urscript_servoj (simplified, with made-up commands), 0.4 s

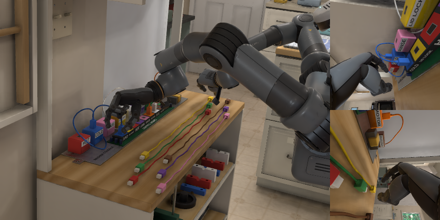R joints 124 97 -127 130 -141 95 -119, 463 -425 47, -8 -77 -64, 92 -29 24, 18, tips 17 23 124, 26 70 125, 6 44 75, -13 40 66. L joints 123 35 -116 86 -113 90 -115, 622 140 75, 7 76 -64, -96 -11 -24, 18, tips 16 -22 123, 26 -70 124, 6 -44 75, -13 -40 66. Torso joints 454. Base. Camera 162 1356 607, 24 -91 -34, -95 -29 8
right: servoj([2.1624, 1.6899, -2.2177, 2.2767, -2.4689, 1.6655, -2.0718])
right: rq_move(208)
right: set_thumb([0.017, 0.023, 0.124])
right: set_index([0.026, 0.070, 0.125])
right: set_middle([0.006, 0.044, 0.075])
right: set_ring([-0.013, 0.040, 0.066])
left: servoj([2.1458, 0.6126, -2.0300, 1.4936, -1.9717, 1.5776, -2.0017])
left: rq_move(206)
left: set_thumb([0.016, -0.022, 0.123])
left: set_index([0.026, -0.070, 0.124])
left: set_middle([0.006, -0.044, 0.075])
left: set_ring([-0.013, -0.040, 0.066])
set_torso([0.454])
set_base([0.000, 0.000, 0.0000])

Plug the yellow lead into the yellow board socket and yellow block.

right: servoj([2.1616, 1.6891, -2.2178, 2.2756, -2.4688, 1.6646, -2.0716])
right: rq_move(207)
right: set_thumb([0.017, 0.022, 0.124])
right: set_index([0.025, 0.070, 0.125])
left: servoj([2.1948, 0.6771, -2.0366, 1.7925, -1.9475, 1.6706, -1.8010])
left: set_index([0.025, -0.070, 0.124])
set_base([0.000, 0.000, -0.0001])
